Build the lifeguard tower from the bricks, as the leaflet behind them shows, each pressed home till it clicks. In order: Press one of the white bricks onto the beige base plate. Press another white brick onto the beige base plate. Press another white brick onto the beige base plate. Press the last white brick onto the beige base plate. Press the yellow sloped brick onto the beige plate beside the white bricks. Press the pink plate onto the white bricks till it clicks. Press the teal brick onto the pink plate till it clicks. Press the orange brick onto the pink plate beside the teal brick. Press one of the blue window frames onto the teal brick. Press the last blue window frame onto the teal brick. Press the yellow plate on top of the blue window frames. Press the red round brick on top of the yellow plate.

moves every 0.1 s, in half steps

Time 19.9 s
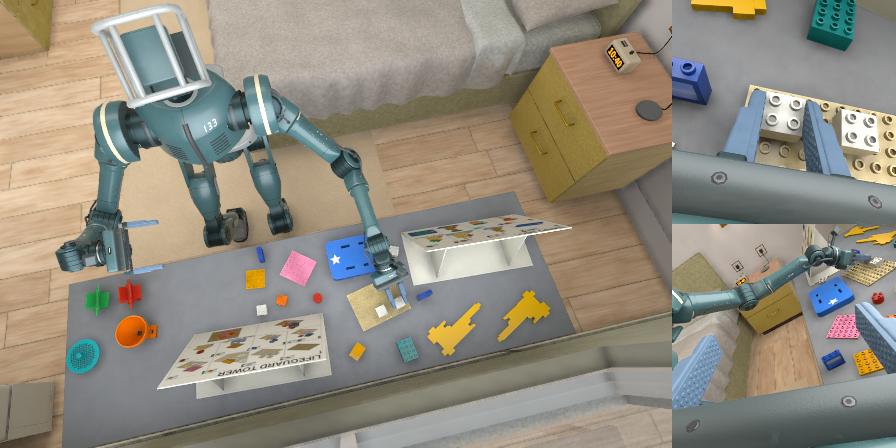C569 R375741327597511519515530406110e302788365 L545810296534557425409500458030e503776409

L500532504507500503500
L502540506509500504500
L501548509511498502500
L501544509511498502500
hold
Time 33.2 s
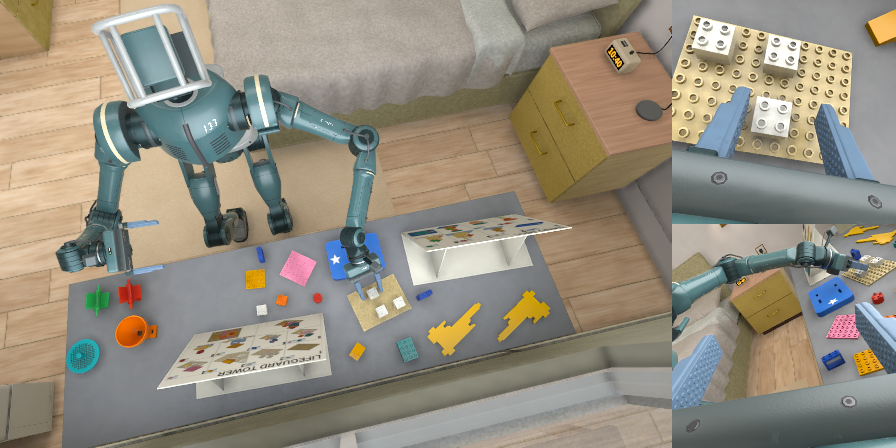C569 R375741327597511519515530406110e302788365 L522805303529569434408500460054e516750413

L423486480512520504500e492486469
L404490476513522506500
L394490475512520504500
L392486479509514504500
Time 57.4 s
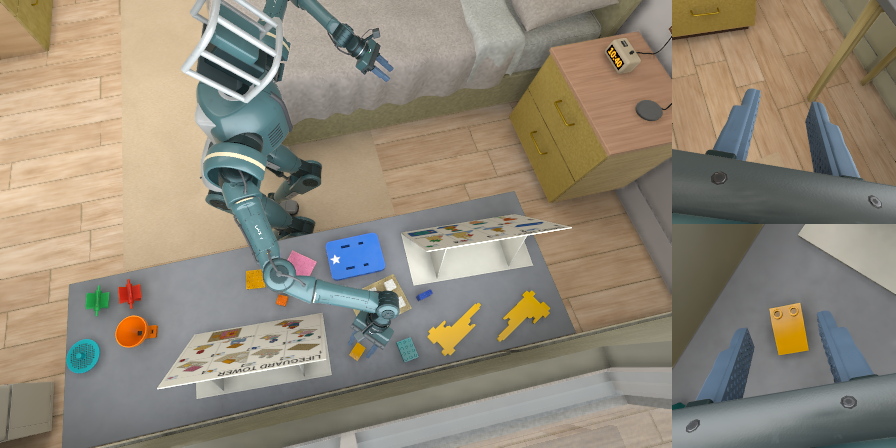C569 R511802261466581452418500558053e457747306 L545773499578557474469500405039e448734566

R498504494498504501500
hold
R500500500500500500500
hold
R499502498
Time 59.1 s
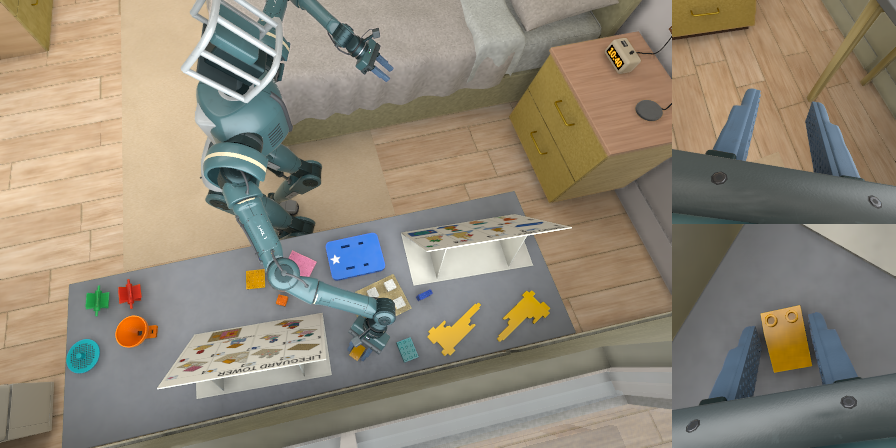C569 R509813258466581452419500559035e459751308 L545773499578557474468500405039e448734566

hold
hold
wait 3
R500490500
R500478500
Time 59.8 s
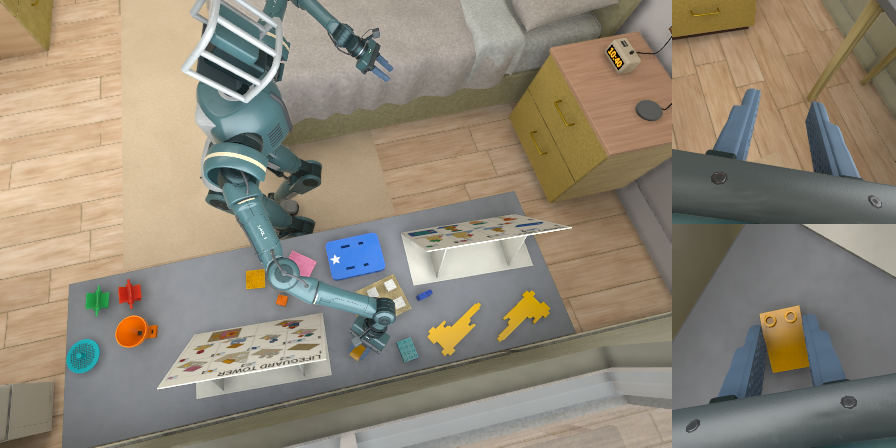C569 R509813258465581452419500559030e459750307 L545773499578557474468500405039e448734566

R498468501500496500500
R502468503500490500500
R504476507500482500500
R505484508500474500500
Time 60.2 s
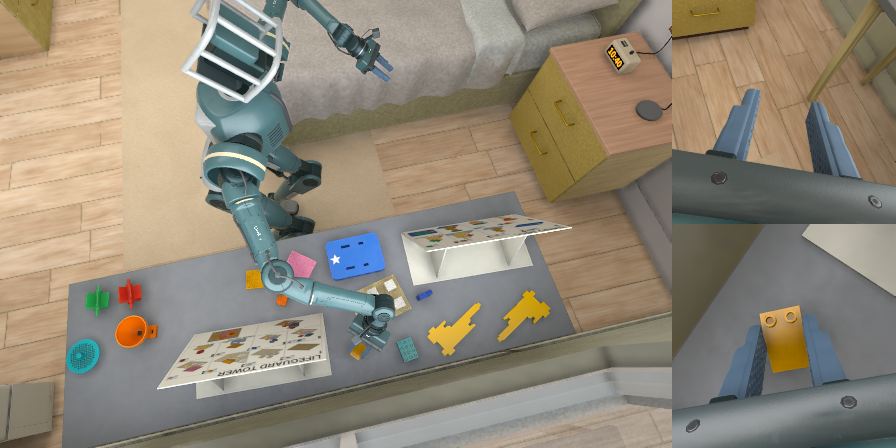C569 R509806259468581451416500554030e455748305 L545773499578557474469500405039e448734566

R505488511500468500500
R506488513503464501500
R509490514503464501500
R509490514500464500500
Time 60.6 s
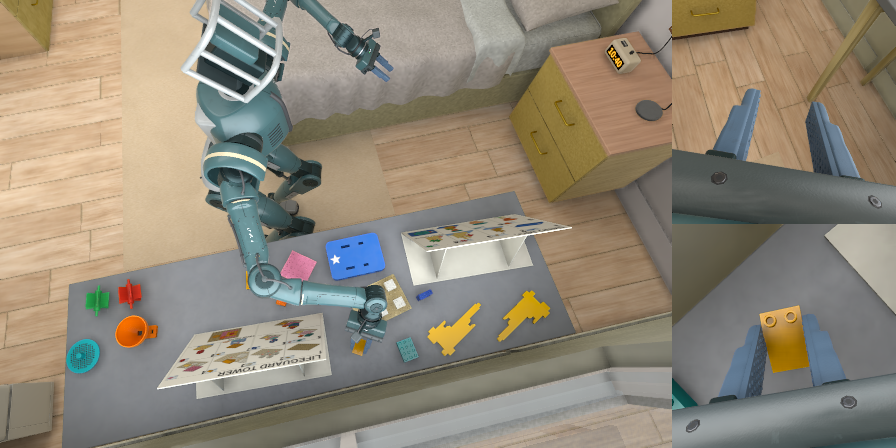C569 R511803262483581444404500529030e447745302 L545773499578557474468500405039e448734566

R507490515500462500500
R507490515502462499500
R507490515502464499500
R507490515500464500500
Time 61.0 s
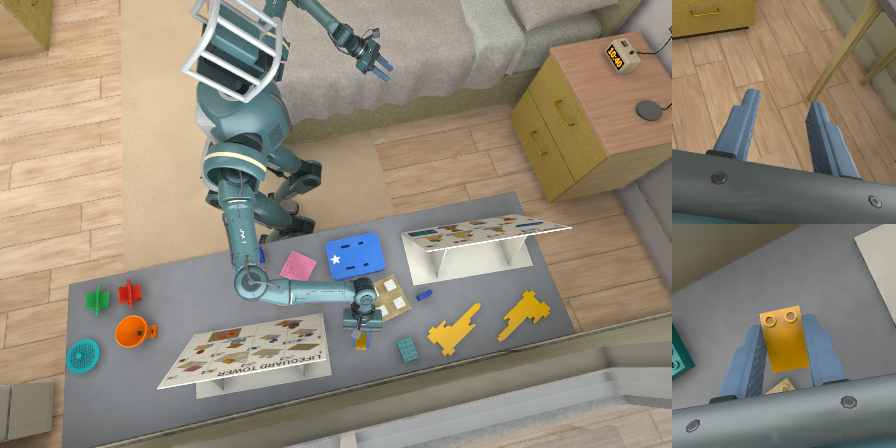C569 R512801265499581442400500501030e439742299 L545773499578557474468500405039e448734566

R508490516500462500500
R508492516500462500500
R508492516502462499500
R508492516502464499500
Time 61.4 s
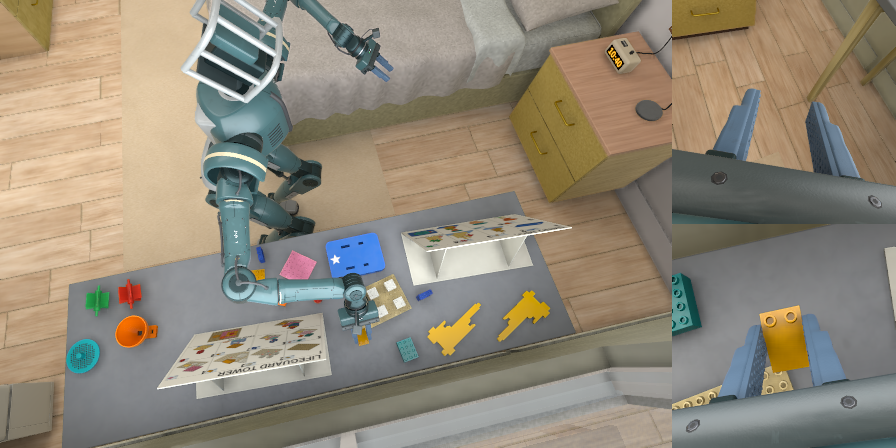C569 R514799268516581444404500473030e432740298 L545773499578557474468500405039e448734566

R508492516500464500500
R509494518500462500500
R507496519500462500500
R506496517502464499500
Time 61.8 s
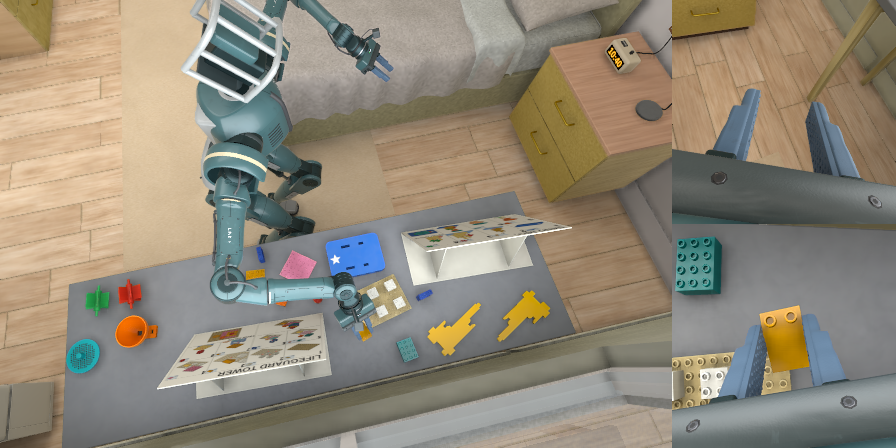C569 R516797272529581449413500450030e426737298 L545773499578557474468500405039e448734566

R506496517502464499500
R507496519500462500500
R506498520499462498500
R506498520499464498500
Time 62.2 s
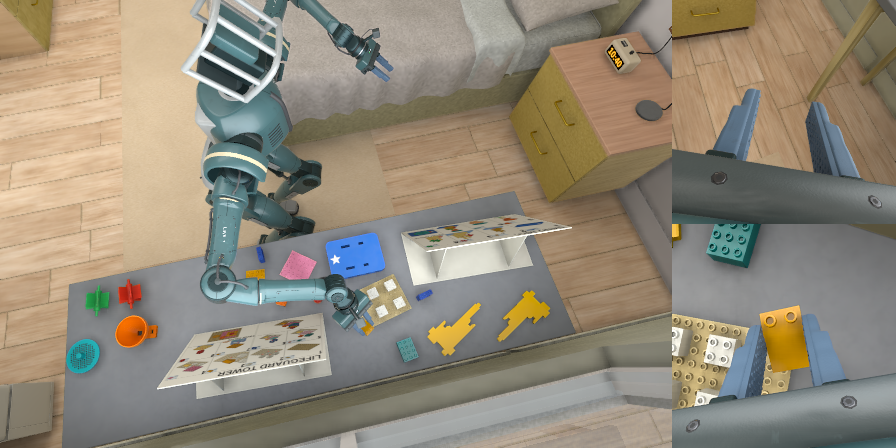C569 R517796276544581461433500426030e420735298 L545773499578557474468500405039e448734566

R506500520502462499500
R506500520502462499500
R505500518500464500500
R503502519500464500500
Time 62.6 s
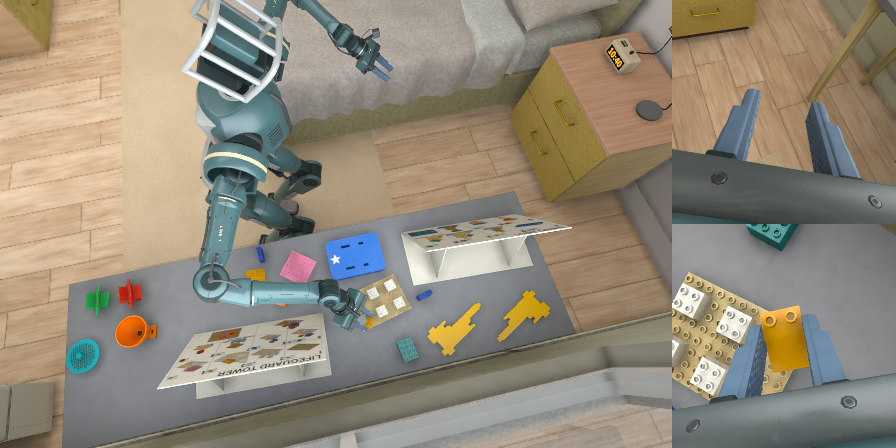C569 R518796281553581475456501410030e417733298 L545773499578557474468500405039e448734566

R503502519500466500500
R503502517500468500500
R503502517500468500500
R503504517500468500500
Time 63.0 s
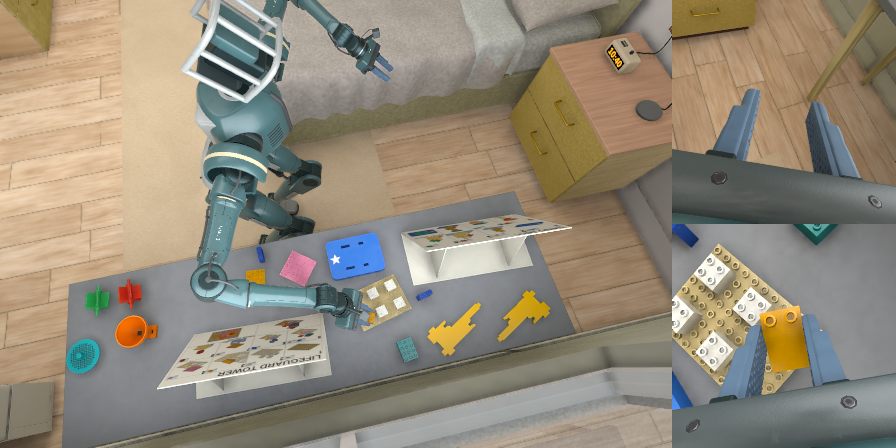C569 R519797284558581487477501403030e416732298 L545773499578557474468500405039e448734566

R502504518500470500500
R502504518500470500500
R502504518500470500500
R501504516500470500500
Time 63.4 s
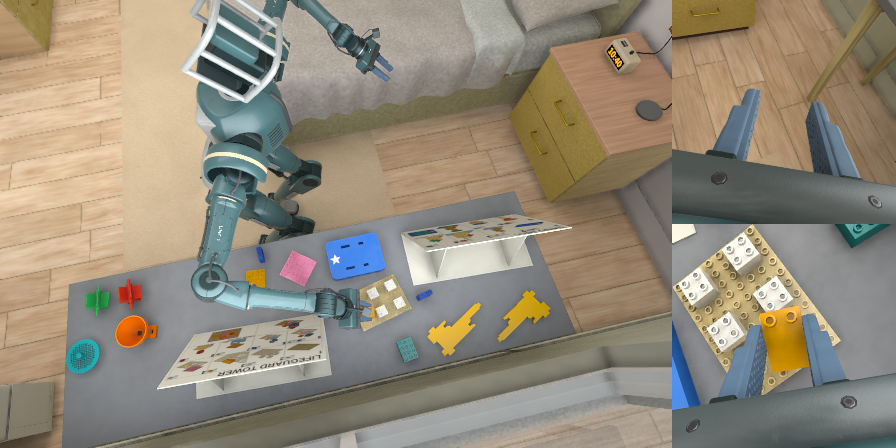C569 R520798288559581502502501400030e416733298 L545773499578557474468500405039e448734566

R501506516500468500500
R502506518500468500500
R502508518500468500500
R501508516499468498500
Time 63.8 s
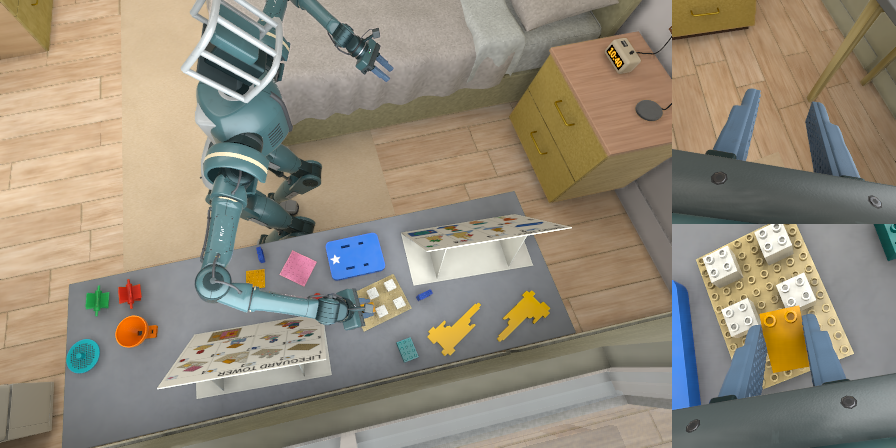C569 R520799292557581516526501403030e418734298 L545773499578557474468500405039e448734566

R500514514500472500500
R500518514498478501500
R498524508498486501500
R499526503
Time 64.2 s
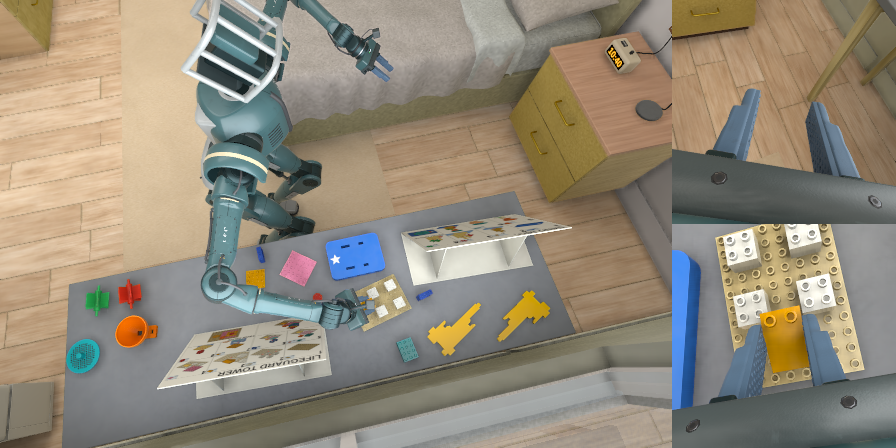C569 R520803295553581525541500409030e421736298 L545773499578557474469500405039e448734566

R500518500
hold
hold
hold
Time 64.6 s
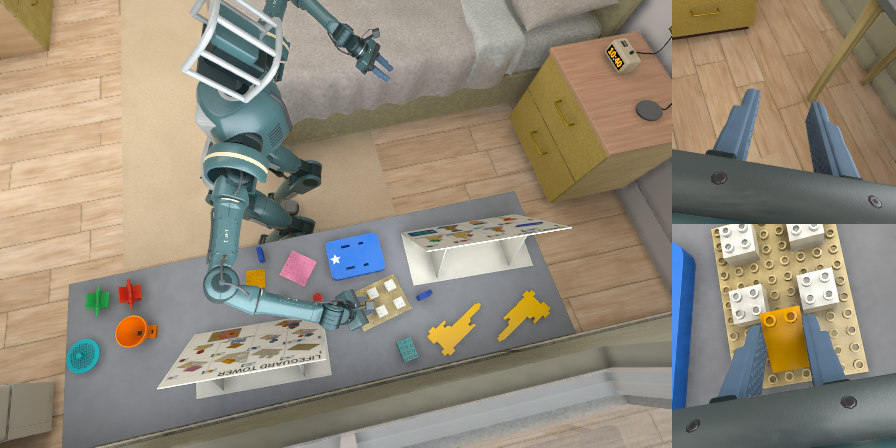C569 R520805295553581525542500409030e422736298 L545773499578557474469500405039e448734566

R501500497
R501502497499502498500
R502508499
R500514500
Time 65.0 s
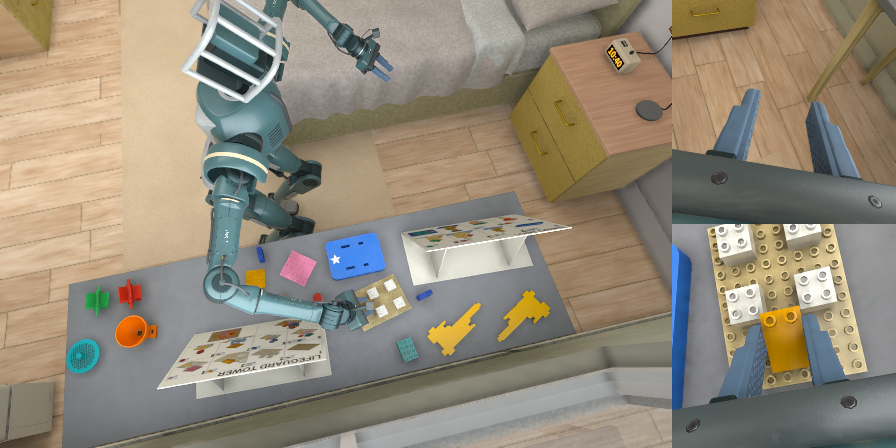C569 R520806294554581524541500409030e422736298 L545773499578557474468500405039e448734566

R500516500
R500516500
R500510500
hold
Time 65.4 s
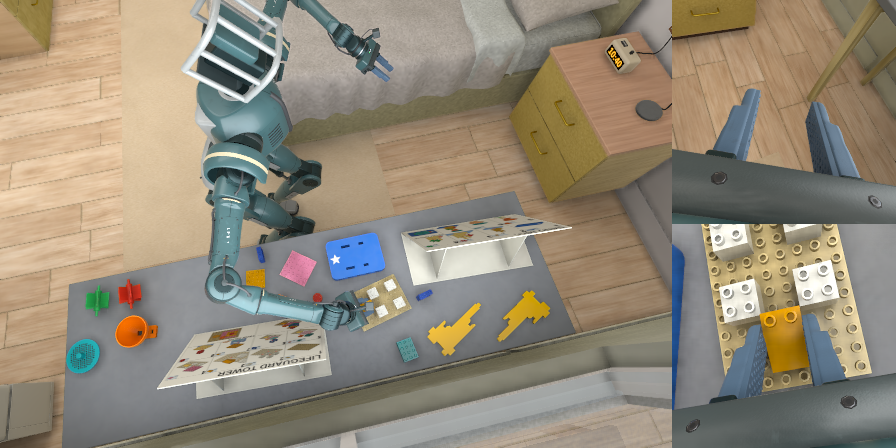C569 R520809294554581524541500409030e423737298 L545773499578557474468500405039e448734566

hold
R500500500500498500500
R501502502
R501506502
R500510500
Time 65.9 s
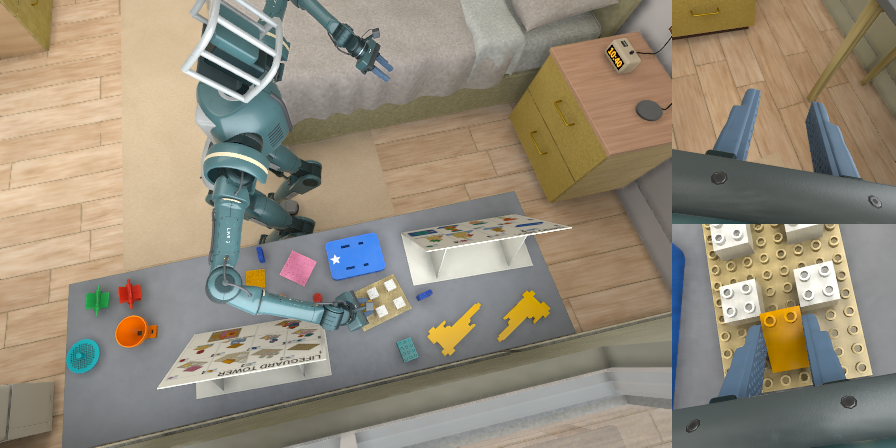C569 R520809295554581524542500409030e423737298 L545773499578557474468500405039e448734566

R499510498
R500512500
R497520502499500503500
R495530503499498506500
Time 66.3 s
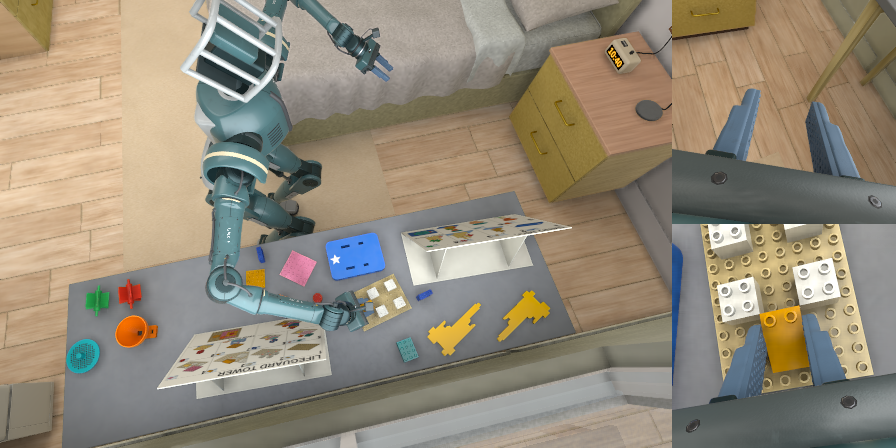C569 R520810294554580524542499409030e423738298 L544773499578557474468500405039e448734566

R493538504500498507500
R492542505501498509500
R492540505
hold
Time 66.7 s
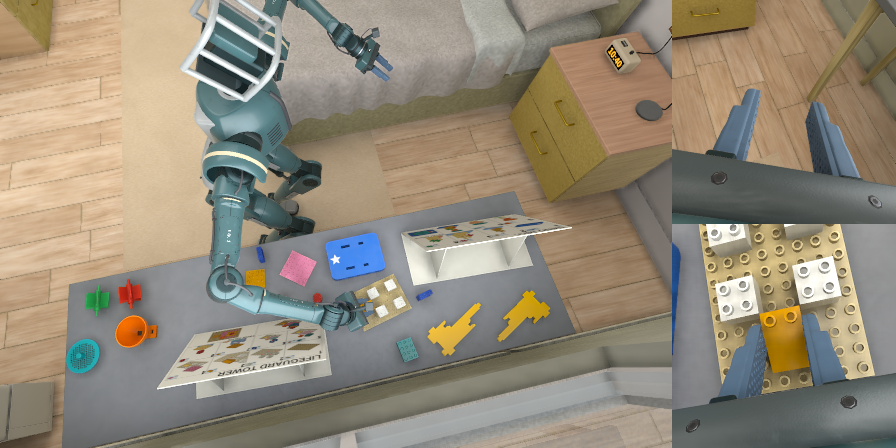C569 R520811294554580524542499409030e424738298 L544773499578557474468500405039e448734566

hold
R495526503500498507510
R497514502500500504508
R500504500501500502500
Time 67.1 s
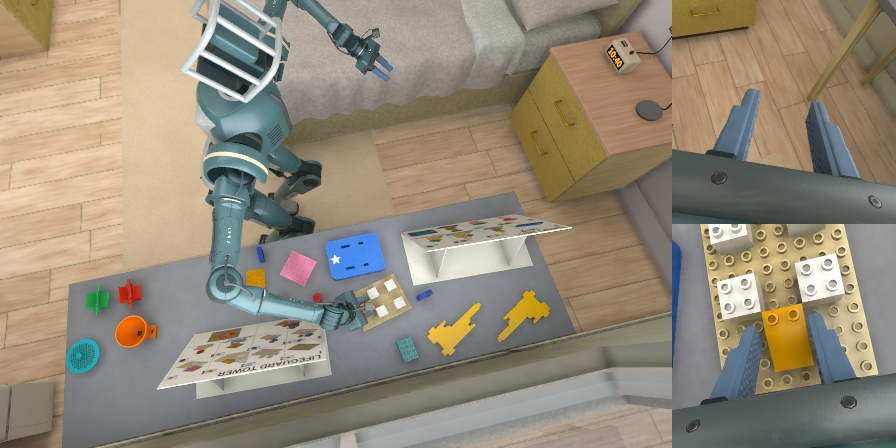C569 R520811295554581525542500409038e424738298 L545773499578557474469500405039e448734566

R503498498500500500500
hold
R502498499
hold
hold
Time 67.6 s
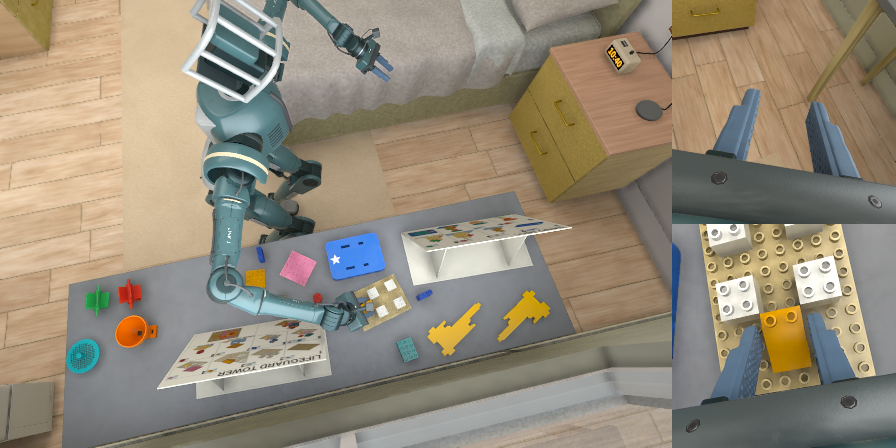C569 R520811294554581525542500409038e424738298 L545773499578557474468500405039e448734566

hold
hold
R500490500500500500540
R498480501500500500540
R493468504498498501540
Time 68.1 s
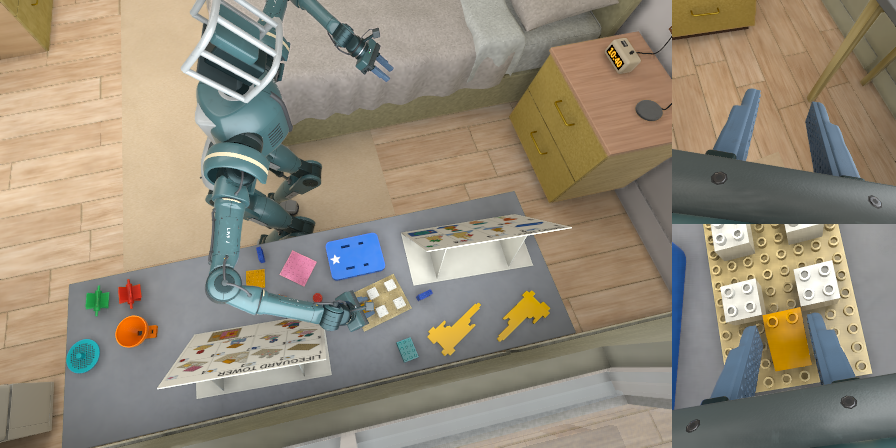C569 R520808295554581525542500409038e423737298 L545773499578557474469500405039e448734566

R485466510499494503540
R462476522497486507540
R435492536495480510540
R417500548493472511540
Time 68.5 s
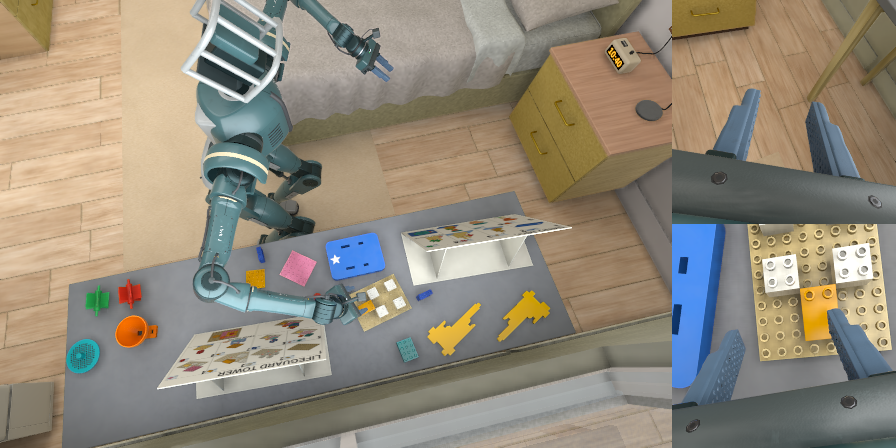C569 R510804301546584528552499415073e417733298 L545773499578557474469500405039e448734566

R410502552493468511540
R408500556495466510532
R407500559495464508500e448470514
R406502557494466506500e447474517
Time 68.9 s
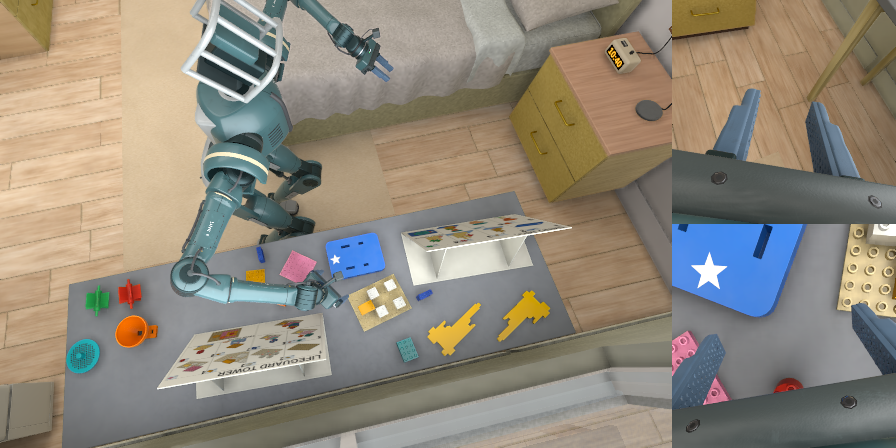C569 R490804313532589533572499431109e405726300 L545773499578557474468500405039e448734566

R407504554494468506500e451470519
R407502552494470506500
R411502550496472505500
R425498543499476503500
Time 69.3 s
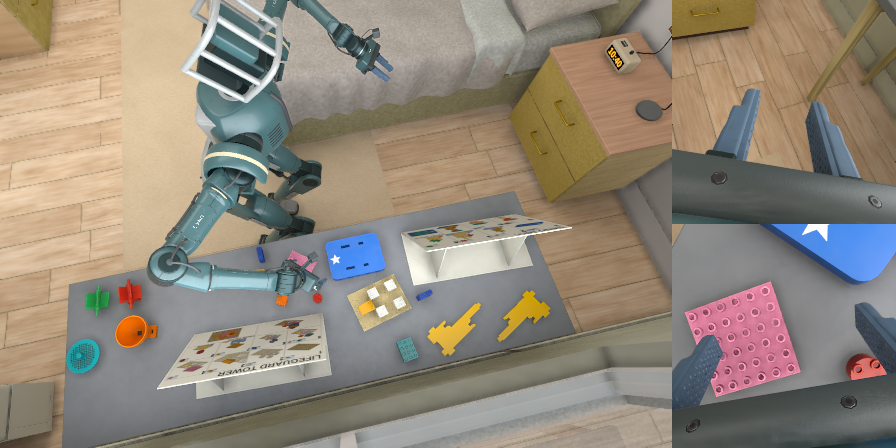C569 R470804324522591535585499448110e394718305 L545773499578557474468500405039e448734566

R439498534499480503500
R456500523499486503500
R472500515500490500500
R485500507
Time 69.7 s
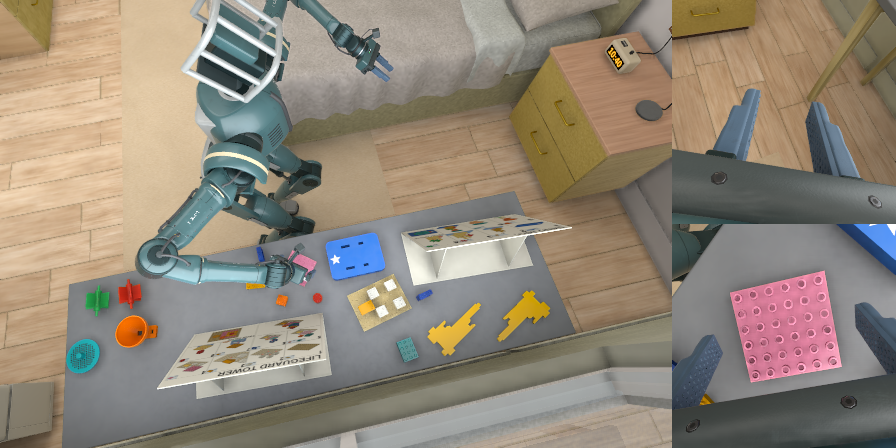C569 R462804328518591537590500457110e389714309 L545773499578557474468500405039e448734566

hold
R500500500
hold
R500502500
R501514502498500501500
R502528503498502501500
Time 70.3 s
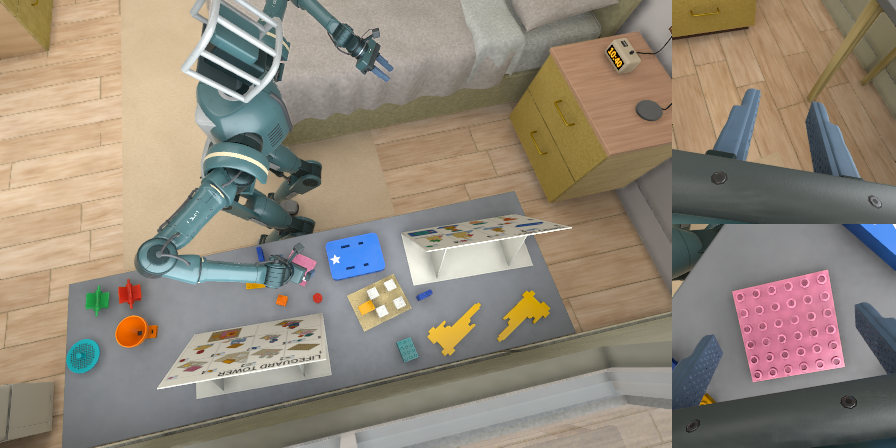C569 R461805329518592536590500457110e389714309 L545773499578557474468500405039e448734566

R502538503
R501540502
R501532502
R498522501
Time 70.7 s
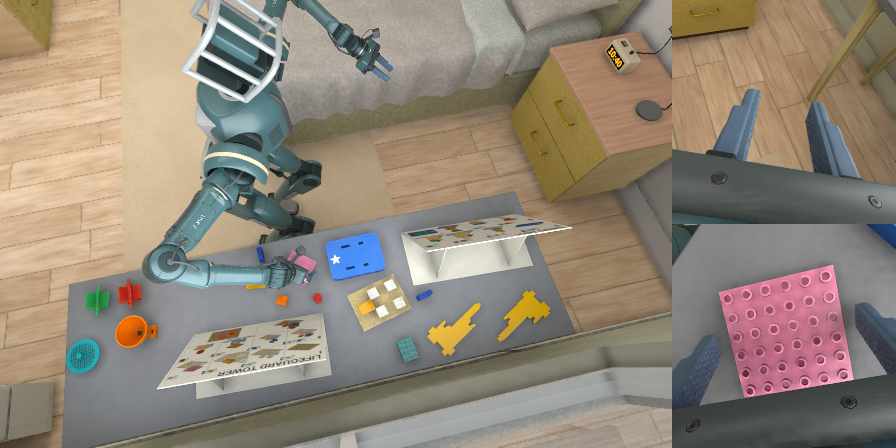C569 R462813329518592536590500456110e394716306 L545773499578557474468500405039e448734566

hold
R500504500
hold
R500500500
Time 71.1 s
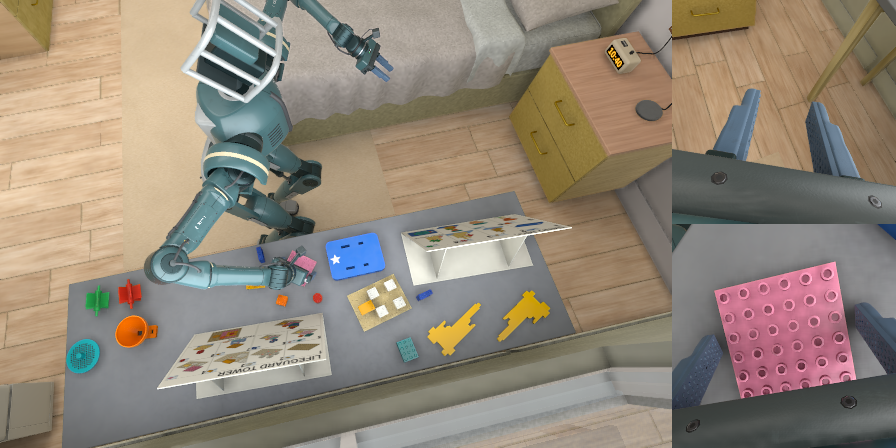C569 R462815329518592536590500456109e394717306 L545773499578557474469500405039e448734566

R500500500500500500472
hold
hold
hold
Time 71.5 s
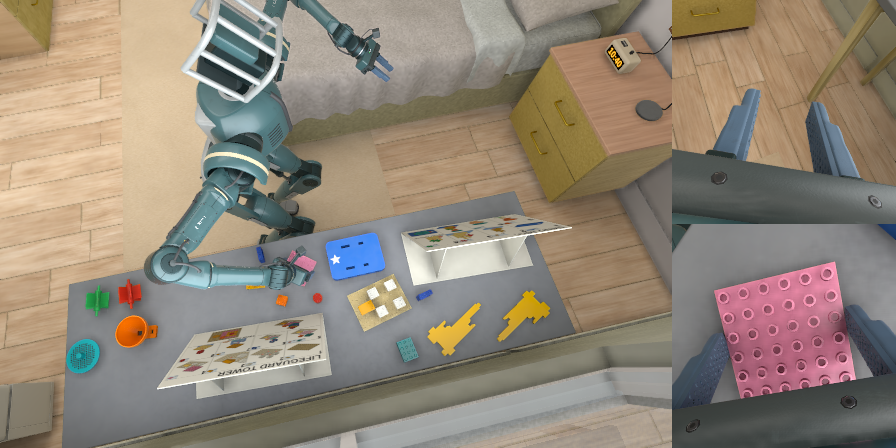C569 R462815329518592536590500456095e394717306 L545773499578557474469500405039e448734566

hold
hold
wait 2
R500488500
R502478499e485498507
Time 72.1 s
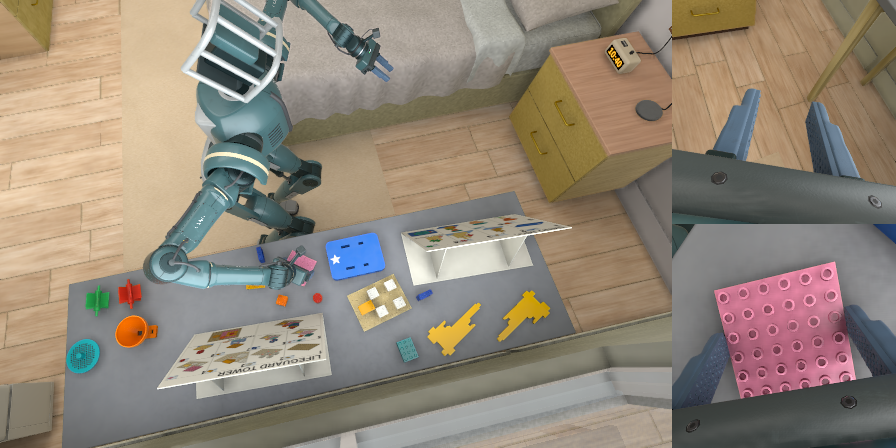C569 R462814329518592536590500456094e394716306 L545773499578557474468500405039e448734566

R508468495500502500500e484500508
R521466489500506500500
R544470477501514502500
R567478464500520500500
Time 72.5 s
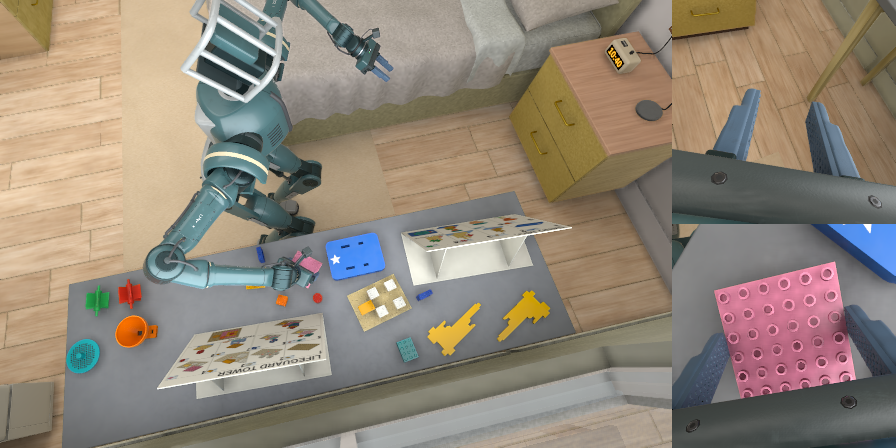C569 R469806325520592535586501449094e393717306 L545773499578557474469500405039e448734566

R585484455500524500500
R594484450500526500500
R597484448500528500500
R597486448497528499500
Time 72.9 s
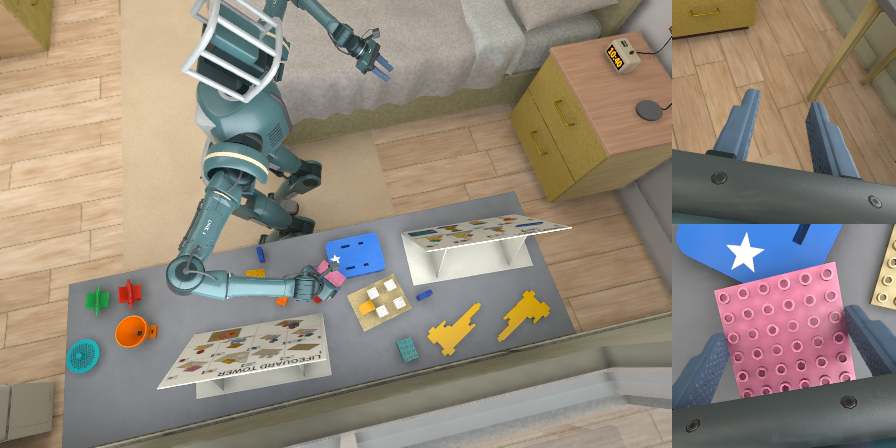C569 R489803315526592531575501433094e404724301 L545773499578557474469500405039e448734566

R597486448497528499500
R596486449499528498500
R596486449499528498500
R597488448499528498500
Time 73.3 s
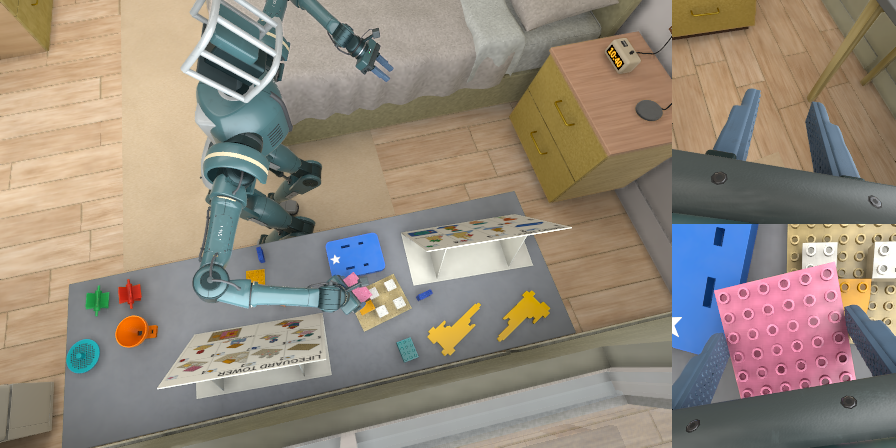C569 R510800304532592524559501419094e417733298 L545773499578557474469500405039e448734566

R596490449500526500500
R592492451498526501500
R578498458497522499500
R560508467497518499500
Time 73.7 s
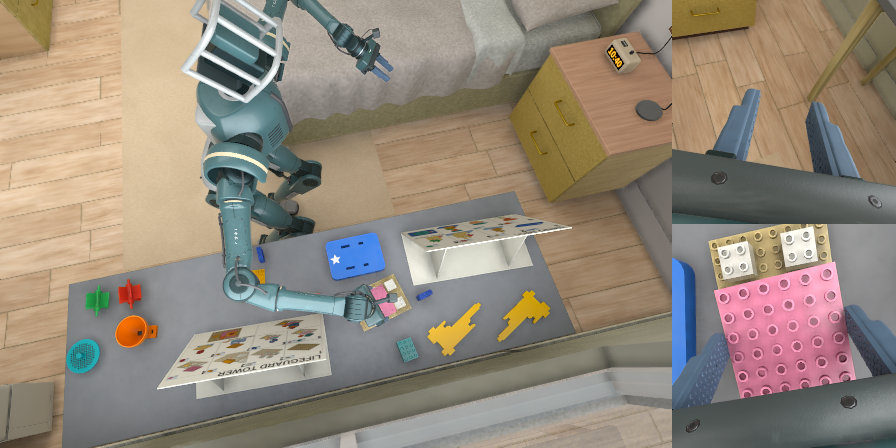C569 R528799294536592518544501410094e434742298 L545773499578557474469500405039e448734566

R535518480499510498500
R512524493
R499518498
hold
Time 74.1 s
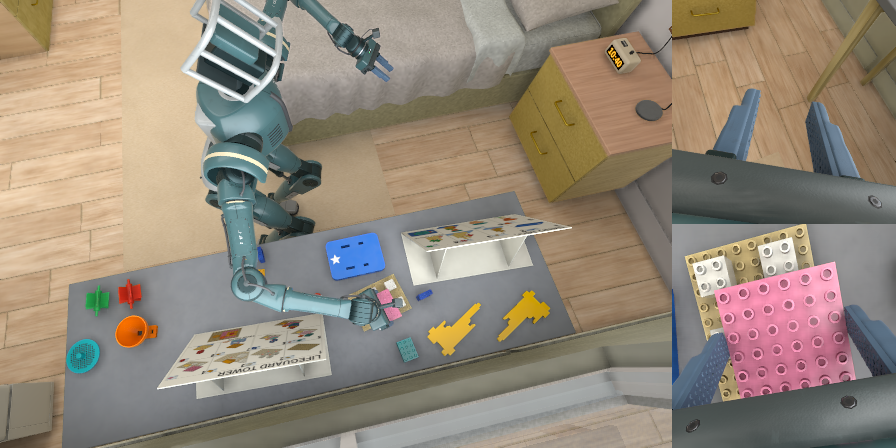C569 R531803292537591517541500409094e438744299 L545773499578557474468500405039e448734566

hold
hold
R509502518e507494500
R521504537
R526504545497500499500
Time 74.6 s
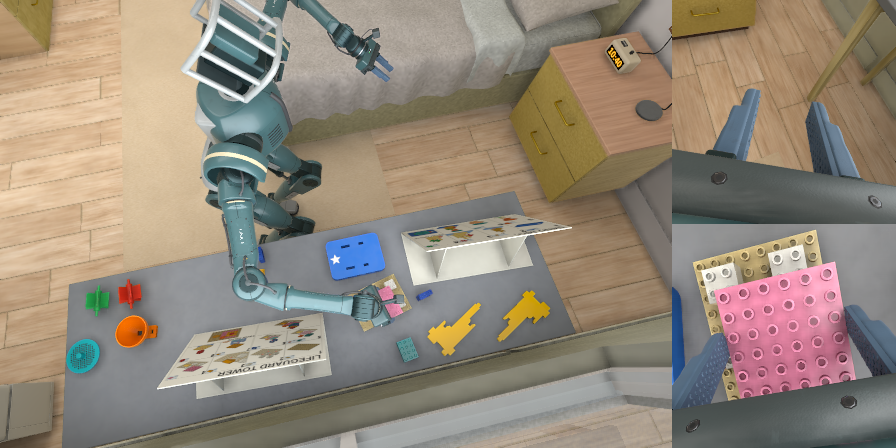C569 R533803296537591517541500409094e440744300 L545773499578557474469500405039e448734566

R522506543
R513510527
R504512510
R500512500
